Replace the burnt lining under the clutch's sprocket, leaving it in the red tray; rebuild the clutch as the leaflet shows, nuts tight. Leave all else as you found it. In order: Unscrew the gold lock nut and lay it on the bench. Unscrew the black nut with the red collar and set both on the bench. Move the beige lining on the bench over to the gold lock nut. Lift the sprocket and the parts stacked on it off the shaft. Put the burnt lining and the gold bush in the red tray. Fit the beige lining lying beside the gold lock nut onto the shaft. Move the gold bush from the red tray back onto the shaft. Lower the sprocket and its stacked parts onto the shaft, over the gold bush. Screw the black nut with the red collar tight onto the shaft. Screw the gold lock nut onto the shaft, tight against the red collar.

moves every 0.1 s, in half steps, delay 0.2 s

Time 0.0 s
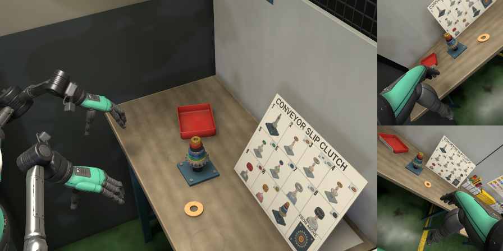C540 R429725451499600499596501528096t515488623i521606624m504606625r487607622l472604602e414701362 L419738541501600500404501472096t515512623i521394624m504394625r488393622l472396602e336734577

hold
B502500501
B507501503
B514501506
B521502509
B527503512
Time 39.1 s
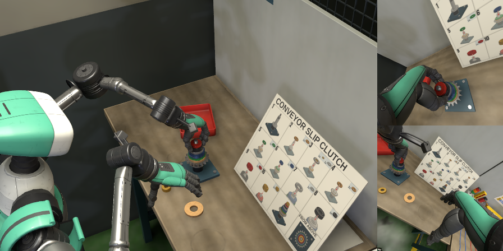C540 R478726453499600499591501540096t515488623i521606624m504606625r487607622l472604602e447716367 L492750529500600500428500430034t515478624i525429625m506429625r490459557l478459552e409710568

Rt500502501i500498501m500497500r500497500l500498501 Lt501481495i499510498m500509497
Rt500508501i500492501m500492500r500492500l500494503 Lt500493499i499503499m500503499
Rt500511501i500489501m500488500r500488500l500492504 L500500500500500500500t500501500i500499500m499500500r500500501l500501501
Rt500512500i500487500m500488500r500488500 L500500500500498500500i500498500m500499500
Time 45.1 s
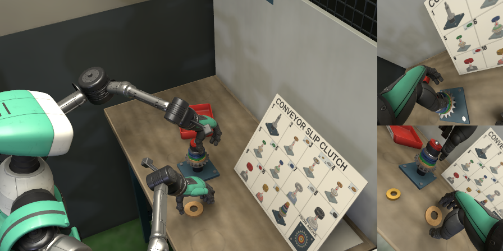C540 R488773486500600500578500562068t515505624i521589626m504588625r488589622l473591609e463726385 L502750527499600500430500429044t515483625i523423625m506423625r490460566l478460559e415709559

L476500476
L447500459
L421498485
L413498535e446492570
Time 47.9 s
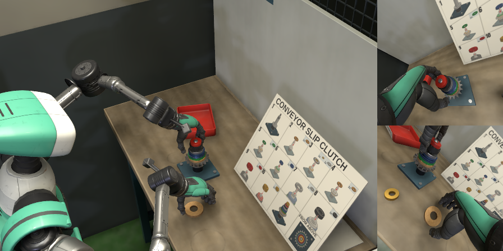C540 R488773486499600500578501562068t515505624i521589626m504588625r488589622l473591609e463726384 L486750531500600500430501429049t515483624i525417626m507420625r490460566l478460559e407709570

L587502459i500501500m500499500
L571502423i500499500e559496420
L524500411t515492501
L476500432t516484501
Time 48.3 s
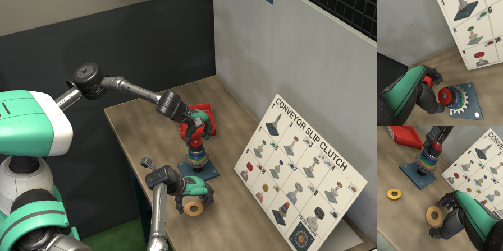C540 R487773486500600500578500562068t515505624i521589626m504588625r488589622l473591609e463726385 L495749535498600500430499429050t502490623i524424625m506424625r490460566l478460559e409710567

L430498483t504495500
L411496538t499500500
L432498580e438498575
L464502587m497518498
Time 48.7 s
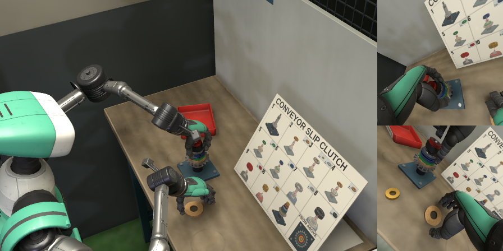C540 R488773485499600500578500562068t515505624i521589626m504588625r488589622l473591609e463726384 L492749522501600501429501429049t517481624i524423625m510411626r490460566l478460559e413709562

L523498557i498513499
L573502515i500503499m500501500
L589502462i500501500m500498501
R504504499 L568502424i500498501e559494420
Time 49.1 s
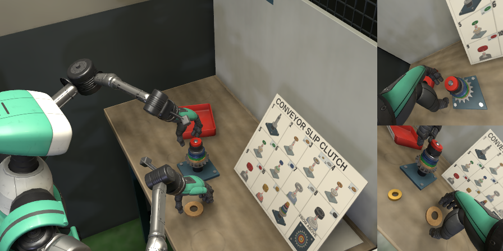C540 R487772486500600500578500562068t515505624i521589626m504588625r488589622l473591609e463726385 L487749537500600500430500429043t515483624i524423625m506425625r490460566l478460559e404710573

R503510503 L522500413t514491501
R505522504 L473500436t510485501
R503526505 L429498485t502496500
R499522504 L411496538t499500500
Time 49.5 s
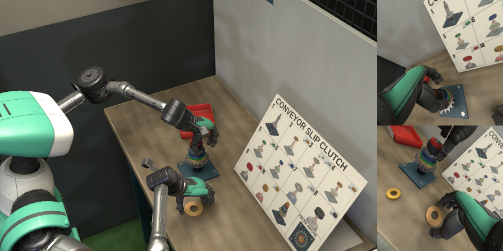C540 R488773486500600500578500562068t515505624i521589626m504588625r488589622l473591609e463727385 L499750525499600500430499429048t514486624i524423626m506423625r490460566l478460559e414709560

R498518501 L433500578
R496512501 L463500581i498507499m497517498e452504555
L512498529i498513499e497500503
L550498473i499504499m500501499e535498460
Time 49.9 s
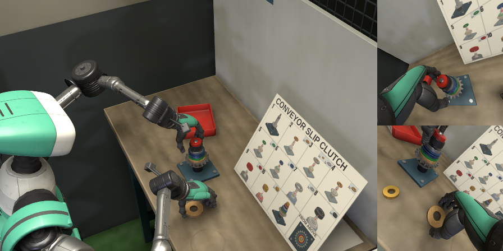C540 R489778487500600500578500562068t515505624i521589626m504588625r488589622l473591609e464728385 L486750532500600500430500429049t515483624i525418626m507421626r490460566l478460559e407710571

L548502458i500501500m500499500e538500457
L521502479i500499500e517496478
Le501498498
hold
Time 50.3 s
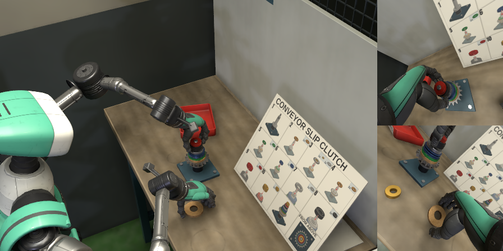C540 R488778487500600500578500563068t516505624i521589626m504588625r488589622l473591609e464728385 L492750529499600500430500429044t515483624i524424625m506424625r490460566l478460559e409709567

hold
L502500499
Rt499504500i500499499m500497500r500497500l500496501 Lt500497500i500502500m500502500
R499506498500498500500t499506500i500496499m500495500r500495500l500494501 Lt500495500i500504500m500504500
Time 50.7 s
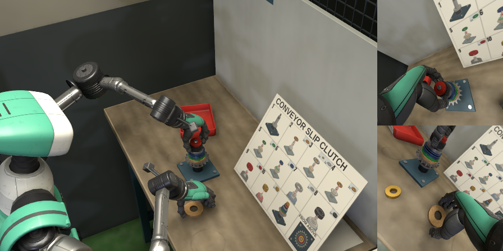C540 R488778487500600500578500562068t516505624i521589626m504588625r488589622l473591609e464728385 L492749529500600500430500429044t515483624i524424625m506423625r490460566l478460559e410709567

Ri500496500r500495500 L500500500500498500500m500504500
Rt499506500i500494500m500495500r500496500l500497500 Lt500496500i500504500m500504500
R502506501500502500500t499503500i500498500m500500501 L502500501500496500500t500501500i500499500m500499500
Rt499508500i500496500m500499500 L502500501500484500500t500495499i500502500m500502499
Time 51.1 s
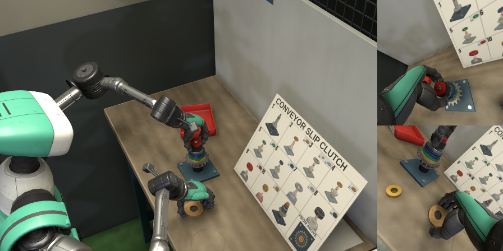C540 R488778486500600500578500563063t516506624i521585625m504584625r488584622l473585610e464728385 L492749529500600500431500428038t515480624i524426625m506427625r490460566l478460559e410709567

R501506498500502500500t500515500i500494500m500497500r500499500 L500500500500472500500t501489498i499504499m500504498r500500497l501500498
R501506498t501518499i500492500m500496500 L501500498500466500500t501486497i499507499m500507498
Rt501517499r500495500l500495500 L502498501500464500500r500500497l501500497
R502506501i500493500m500496500r500493500l500494500 L502496501500464500500t501487498i499508499m500507499r500500497
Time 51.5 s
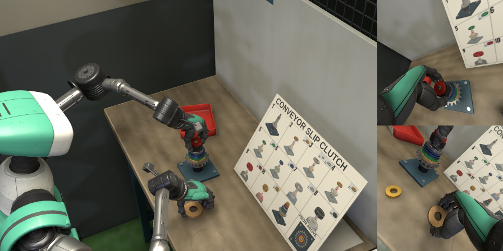C540 R488778486499600500578500562056t515510624i521580625m504582625r488582622l473584610e464728385 L492749529500600500441500420036t515478624i524426625m506427625r491460564l479460558e411709565

Rt500511499i500494499l500494500 L500494500500466500500l500500498
Rt500508500i500495500m500498500 L500494500502466501500r500500497l500500498e515482465
Rt500507500i500497500m500499500 L500494500502468501500r500500497l500500498e510474465
Rt500506500m500501500 L500494500500478500500
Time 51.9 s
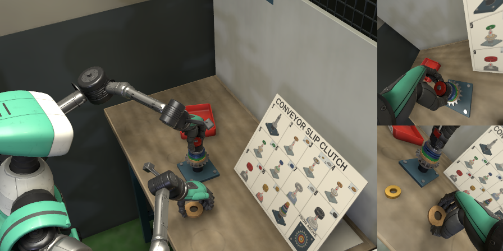C540 R488778486500600500578500562053t515511624i521580625m504580625r488576622l473577610e464728385 L492749529500600500462500407035t515478624i524427625m506428625r491460561l479460555e415709559

Rt500505500i499498500 L500498500r499499498l500499498
Rt500503500
hold
Ri500498500 Lr500499499l500499498
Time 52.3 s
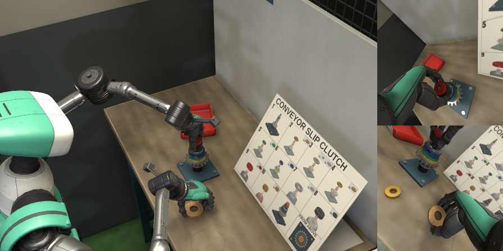C540 R488778487499600500578500562055t515511625i521580626m504581625r488575622l473577610e464728385 L492748529500600500474500403035t515478624i524427625m506428625r490460558l479460553e416706555

R499500498t500507500i500495500m500499500 L500488500t500488498i500506499m500505499e499490496
R499488498t501509499i500494499m500498499 L502472501t500489498i500505499r500499499e493472489
R498476501t500510499i500493499 L499456502500502500500t500490498m500504499r500499499e488464490
R494466505m500497500r500499500 L495452503500504500500t501491498i499504499e487470496
R484470518500494500500 L490464512500512500500r500498499
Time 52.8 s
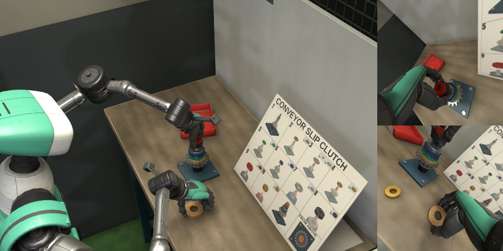C540 R488778486499600500578501562054t515511625i521581626m504581625r488575622l473577610e463727385 L492747529499600500474500403035t515478624i524427625m506428625r490459557l478458551e416704554

R470480539501486498500 L485480523501526498500t501492498
R457498554498480499500 L474500530500536500500
R453502559500480500500 L471504533500540500500
R460502551500482500500 L473506534500540500500t500492499
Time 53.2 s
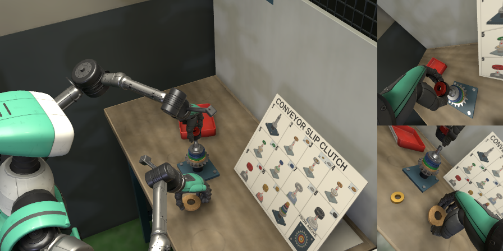C540 R486772489500600500577500564053t515512624i521580625m504580625r488575622l473577610e465726388 L491739531500600500468500405036t515478624i524427625m506428625r490457556l478458551e412699557

R471502535500488500500e512492531 L474506532500540500500
R483502522500492500500 L472504531498538499500
L472504531498538499500m500503499
L474504532499540502500
